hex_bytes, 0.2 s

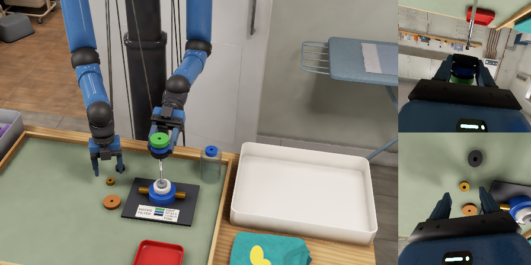R -280 1060 1090, 1 100 -4, 98 0 19, 66. L -101 903 1028, -20 35 -92, 98 0 -21, 53. Base. Camera 1134, 1 64 77, 100 -1 0

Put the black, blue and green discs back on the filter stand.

8087F68378118538424D98197FB8118008008008A4800800800
